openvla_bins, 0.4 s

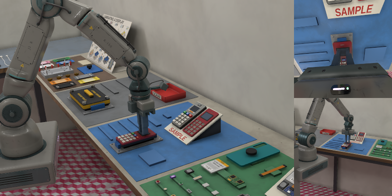R -12 110 1341, 7 93 36, 46 29 -84, 16. Base. Camera 631, -7 -93 -36

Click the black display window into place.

129 137 131 128 128 128 38 128 128 128
